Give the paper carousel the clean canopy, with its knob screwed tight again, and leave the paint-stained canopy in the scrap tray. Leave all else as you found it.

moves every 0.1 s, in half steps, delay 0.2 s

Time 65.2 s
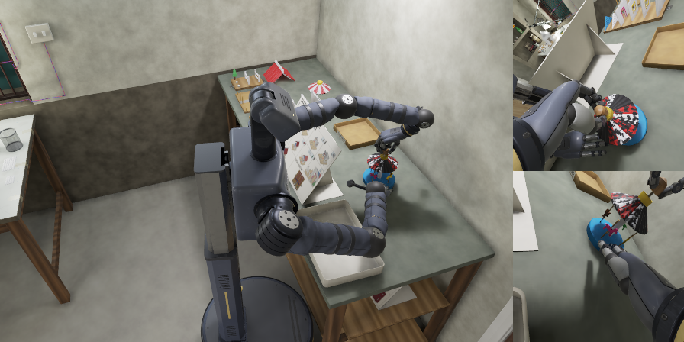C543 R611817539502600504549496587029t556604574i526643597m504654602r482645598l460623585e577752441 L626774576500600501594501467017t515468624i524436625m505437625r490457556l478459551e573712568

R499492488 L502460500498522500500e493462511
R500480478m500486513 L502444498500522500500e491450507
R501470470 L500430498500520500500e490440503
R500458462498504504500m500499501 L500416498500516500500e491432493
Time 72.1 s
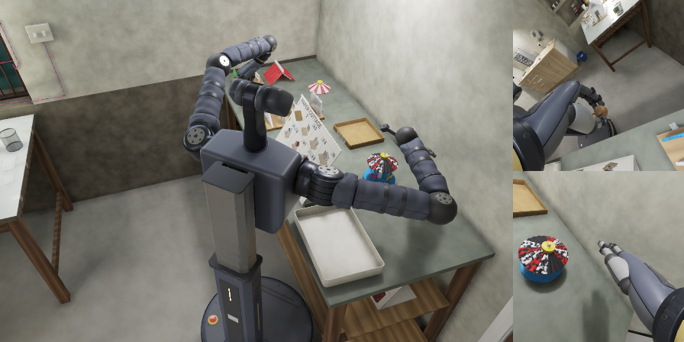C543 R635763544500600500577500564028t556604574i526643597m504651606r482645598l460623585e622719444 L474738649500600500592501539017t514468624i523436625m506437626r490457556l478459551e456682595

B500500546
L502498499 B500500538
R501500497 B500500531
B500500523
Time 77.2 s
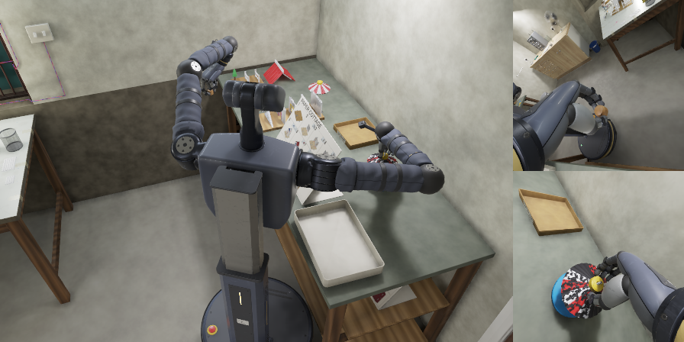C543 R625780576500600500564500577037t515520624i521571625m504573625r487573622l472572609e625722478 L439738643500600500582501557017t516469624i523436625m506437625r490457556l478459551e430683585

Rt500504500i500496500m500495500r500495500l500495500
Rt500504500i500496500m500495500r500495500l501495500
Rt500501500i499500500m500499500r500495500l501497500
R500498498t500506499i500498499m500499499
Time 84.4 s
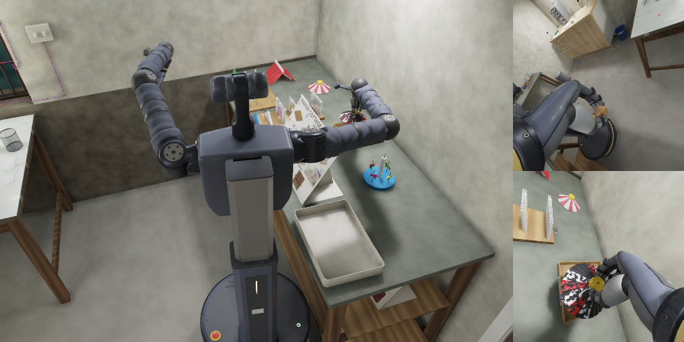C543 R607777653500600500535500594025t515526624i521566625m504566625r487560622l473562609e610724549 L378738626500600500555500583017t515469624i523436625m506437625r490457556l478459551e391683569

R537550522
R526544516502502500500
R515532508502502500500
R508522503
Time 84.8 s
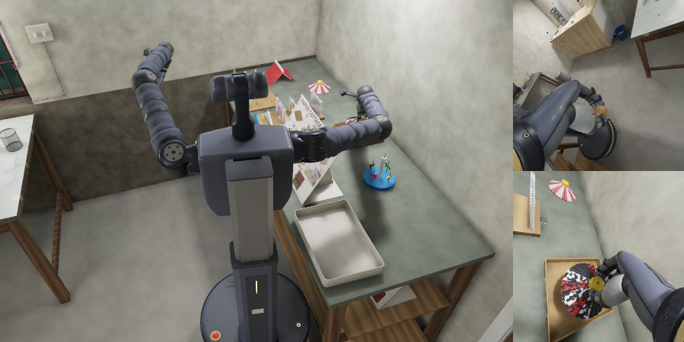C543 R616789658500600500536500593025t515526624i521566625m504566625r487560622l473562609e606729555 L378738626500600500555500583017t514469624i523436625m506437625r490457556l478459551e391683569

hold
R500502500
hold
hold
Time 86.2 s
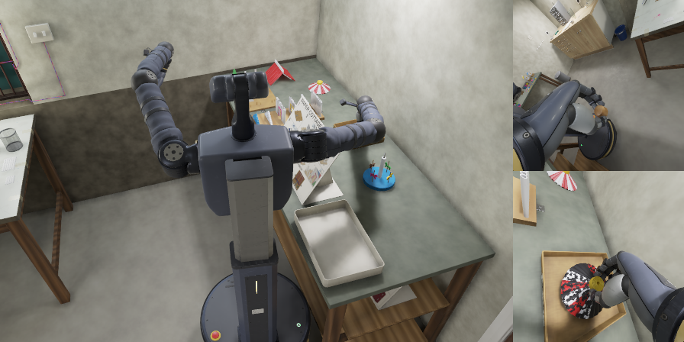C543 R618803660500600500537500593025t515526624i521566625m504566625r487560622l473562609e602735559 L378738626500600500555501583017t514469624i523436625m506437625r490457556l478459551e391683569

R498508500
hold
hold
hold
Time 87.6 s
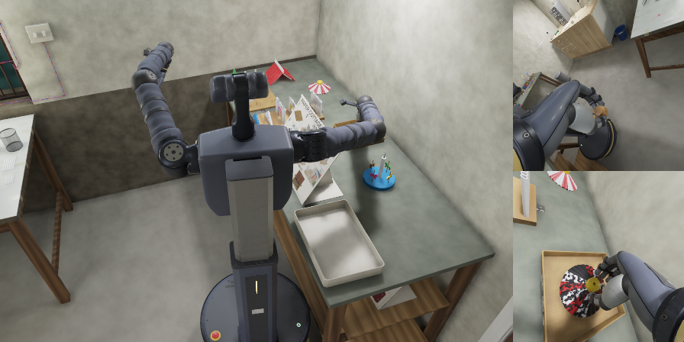C543 R618800660500600500536500593045t515517624i521576625m503577625r487572622l472577610e602734558 L378738626500600500555501583017t514469624i523436625m506437625r490457556l478459551e391683569

R500384498
R498378498
R500386500
R500404500
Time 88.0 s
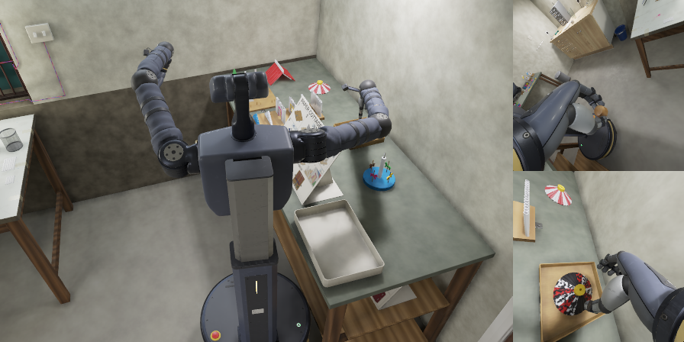C543 R618779660500600500536500593074t515502624i521592625m503591625r487591622l472593608e606727556 L378738626500600500555501583017t514469624i523436625m506437625r490457556l478459551e391683569

R500430500
R500454500
R500478500
L500500500
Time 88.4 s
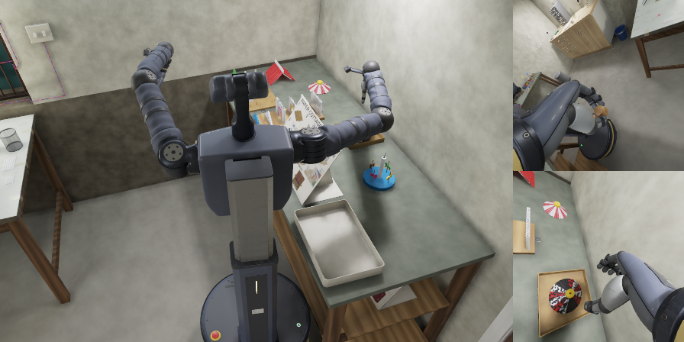C543 R618758659500600500536500593074t515502624i521592625m503592625r487592622l472593608e606721557 L378738626500600500555501583017t514469624i523436625m506437625r490457556l478459551e391683569

hold
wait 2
B500500505
B500500518
R498500502 L498500498 B500500536
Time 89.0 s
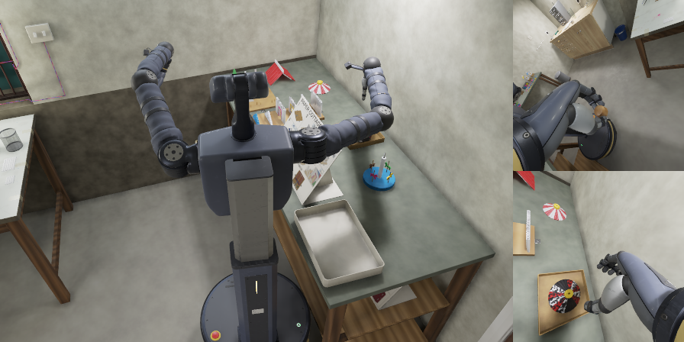C543 R618755659500600500536500593074t515502624i521592625m503592625r487592622l472593608e606720557 L378738626500600500555501583017t514469624i523436625m506437625r490457556l478459551e391683569

R493498503 B500500552
R489496502 L490502498 B500500561
B500500562
B500500555
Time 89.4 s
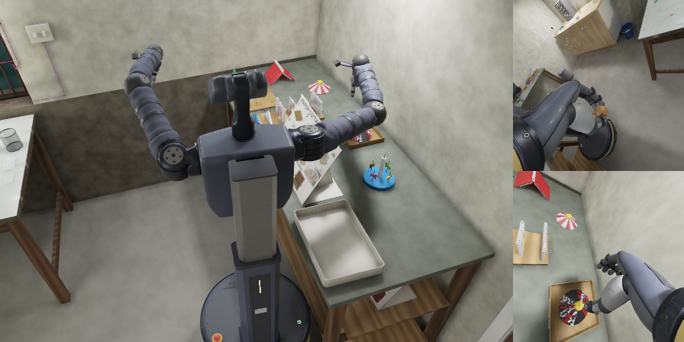C543 R602756672500600500527500596074t515502624i521592625m503592625r487592622l472593608e599720569 L367738616499600499547501588017t514469624i523436625m506437625r490457556l478459551e384683560

Lt502483495i499509497m500507498 B500500541
R507502498 B499500522
R507502499 L506498502 B501500506
R510502498 L507498503 B507500498
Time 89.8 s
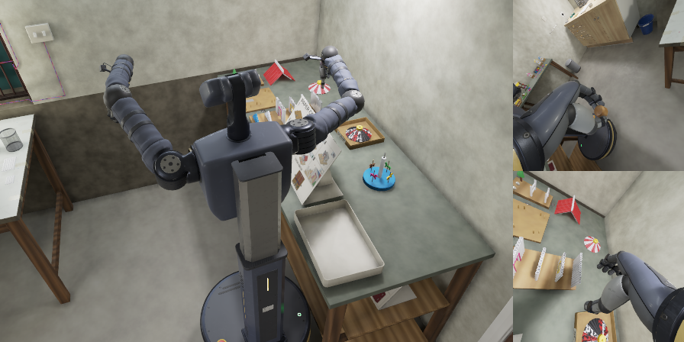C543 R569755689500600500511500599074t515502624i521592625m503592625r487592622l472593608e584720587 L346738595500600500532500595017t514469624i523436625m506437625r490457556l478459551e374683543

B516500496
R498502505 B525500493
B534500490
B542499487
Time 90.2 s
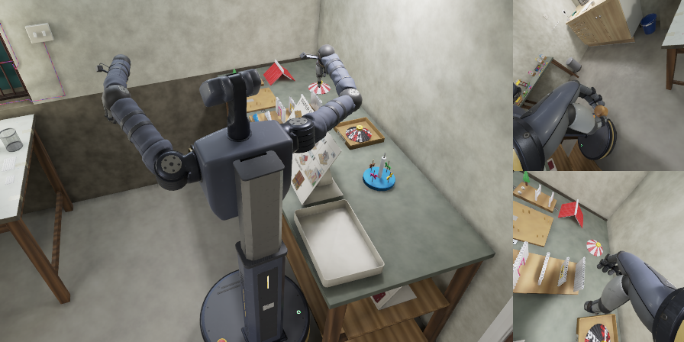C543 R567755692500600501510499599074t515502624i521592625m503592625r487592622l472593608e582720591 L345737596500600500531500595017t515468624i524436625m506436626r490457556l478459551e372683545

B549499486
B554499486
B559498487
B564498486
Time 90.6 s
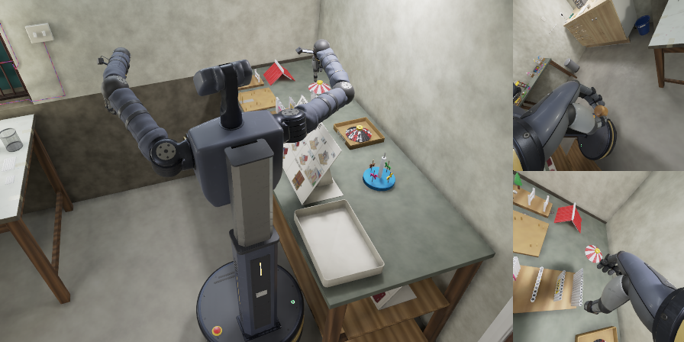C543 R564755706500600500512500599074t515502624i521592625m503592625r487592622l472593608e578720605 L340738615500600500533500594017t515468624i524436625m506436626r490457556l478459551e367683563

B567498487
B569498489
B570498488
B569498489
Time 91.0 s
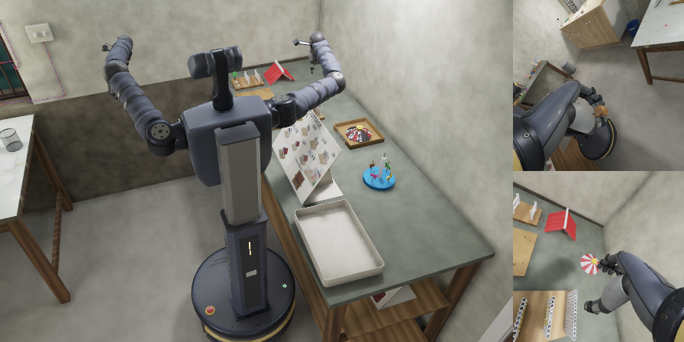C543 R563755728500600500516500599074t515502624i521592625m503592625r487592622l472593608e572720626 L335738646500600500537500593017t515468624i524436625m506436626r490457556l478459551e360683592

B568499490
B565499492
B562499491
B557499490
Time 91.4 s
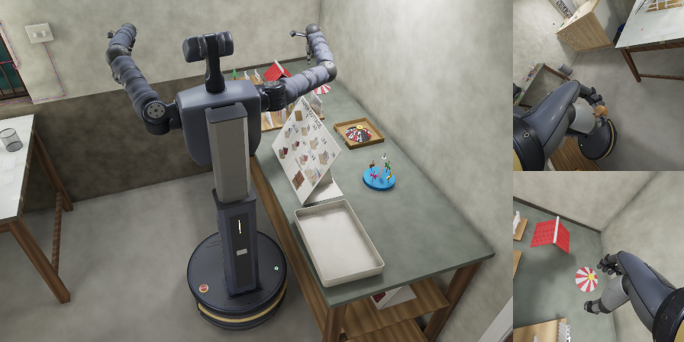C543 R561755753500600500520500598074t515502624i521592625m503592625r487592622l472593608e567720650 L331738679500600499540501592017t515468624i524436625m506436626r490457556l478459551e353683625

B552499492
B545499494
B537499495
B529499496
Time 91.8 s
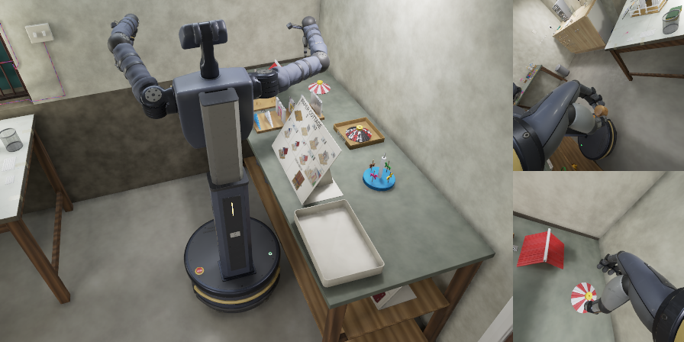C543 R560755774500600500523500597074t515502624i521592625m503592625r487592622l472593608e562720671 L327738707500600499543501590017t515468624i524436625m506436626r490457556l478459551e348683652

R500496494 B521499498
B513499500
Lt503484495m500508497
hold
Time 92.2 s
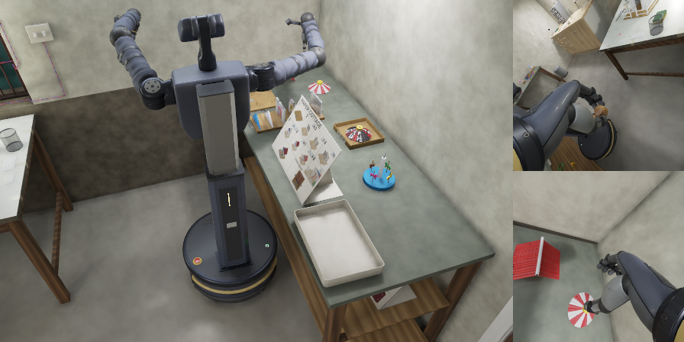C543 R559755785500600500524500597074t515502624i521592625m503592625r487592622l472593608e560720682 L326738722500600499544501590017t515468624i524436625m506436626r490457556l478459551e346683666

hold
hold
hold
hold
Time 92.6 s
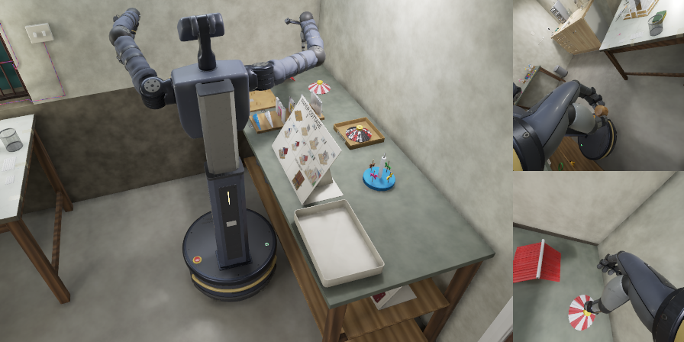C543 R558755786500600500524500597074t515502624i521592625m503592625r487592622l472593608e560720684 L325738722500600500544500590017t516468624i524436625m507437626r490457556l478459551e346683667

hold
hold
hold
hold
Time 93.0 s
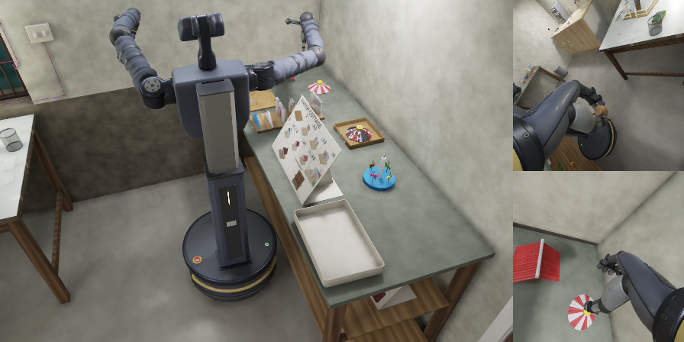C543 R559755786500600500524500597074t515502624i521592625m503592625r487592622l472593608e560720683 L325738723500600499544501590017t516468624i524436625m507437626r490457556l478459551e346683667

R507510498500502500500 B500500500
R514524494500506500500
R527542487500512500500
R538558482500516500500
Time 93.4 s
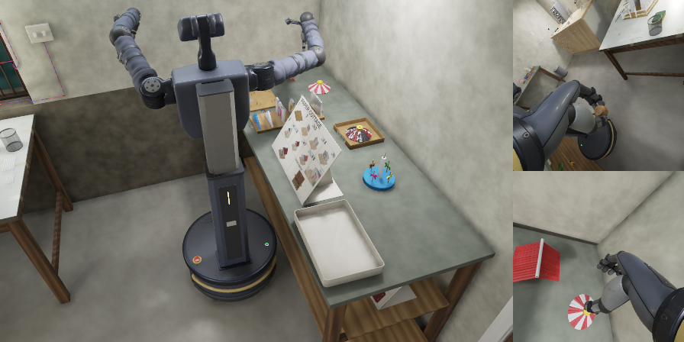C543 R559756786500600500524500597074t515502624i521592625m503592625r487592622l472593608e560720683 L325738723500600500544501590017t516468624i524436625m507437626r490457556l478459551e346683667

R550574477500518500500 Lt501484495
R555586474500520500500
R555588474500522500500
R555586476500522500500
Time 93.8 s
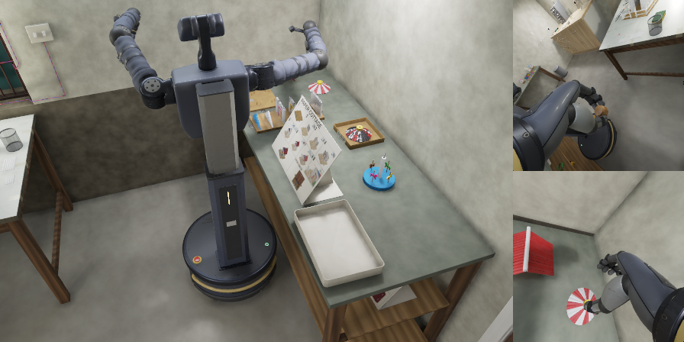C543 R567768782500600500535500594074t515502624i521592625m503592625r487592622l472593608e563723679 L325738723500600500544500590017t516468624i524436625m507437626r490457556l478459551e346683667

R548574478500518500500
R538560482500512500500
R527540487500506500500
R515526492500504500500
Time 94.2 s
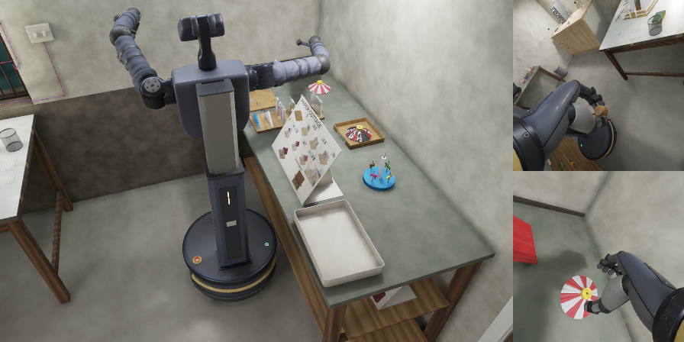C543 R578786777500600500548500587074t515502624i521592625m503592625r487592622l472593608e565726676 L326738723500600500544501590017t516468624i524436625m507437626r490457556l478459551e346683667

R505512495
hold
R500498500
hold
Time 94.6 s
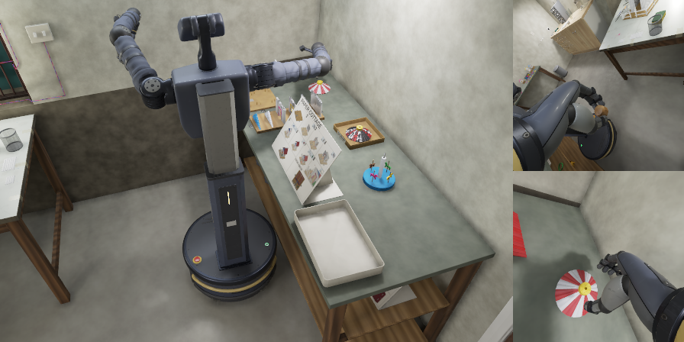C543 R582792775500600500552500586074t515502624i521592625m503592625r487592622l472593608e565728675 L325738723500600500544501590017t516468624i524436625m507437626r490457556l478459551e346683667

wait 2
R500504500t500506500i500494500m501495500r500495500l500496501
R500508500
R499516498t500506500i500495500m500495500r500495500l500496501 Lt500484494
R499522498t500505500i500494500m500495500r500495500l500493500
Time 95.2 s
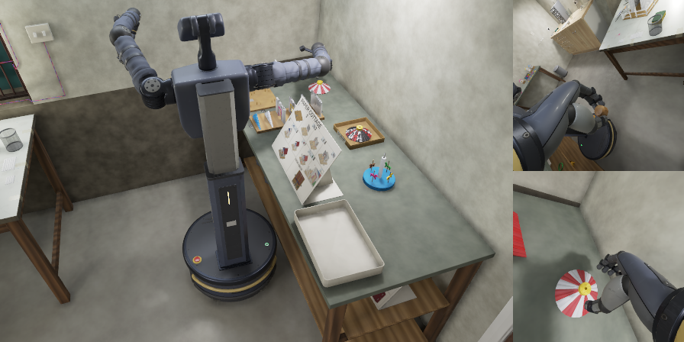C543 R582793775500600500552500586069t515505624i521588625m504589625r487589622l472591609e565728675 L325738723500600500544501590017t516468624i524436625m507437626r490457556l478459551e346683667

R501530498t500505500m500495500r500495500
R501532498t500505500i500495500m500495500r500495500l500495500
R499534498t500504500i500495500m500495500r500495500l500494500
R499532498t500504500i500495500m500495500r500495500l500494500
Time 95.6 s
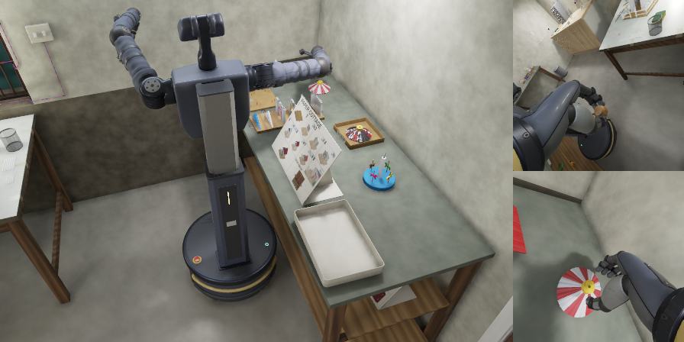C543 R582798775500600500552500586056t515511624i521582625m504583625r487583622l472583609e564730676 L325738723500600500544501590017t514468624i524436625m507437626r490457556l478459551e346683667

R501526498t500504500i500495500m500495500r500495500l500494500
R501520498t500504500i500495500m500495500r500495500l500494500
R500514500t500504500i500495500m500495500r500495500l500494500
R500508500t500504500i500495500m500495500r500495500l500495500
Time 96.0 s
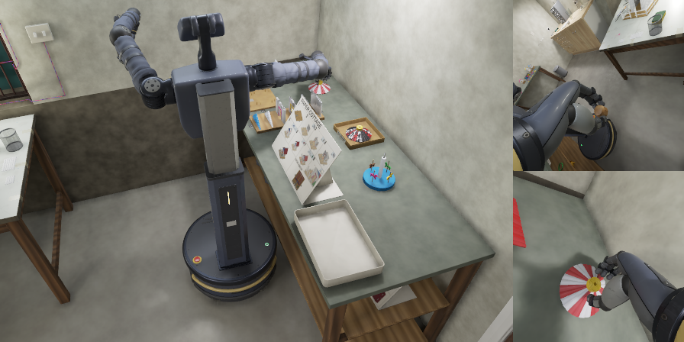C543 R582804775500600500552500586045t515516624i521576625m504577625r487577622l472576609e563732677 L325738723500600500544501590017t514468624i524436625m507437626r490457556l478459551e346683667

Rt500504500i500495500m500495500r500495500l500495500
Rt500504500i500495500m500495500r500495500l500495500
Rt500504500i500495500m500495500r500495500l500495500
Rt500504500i500495500m500495500r500495500l500495500
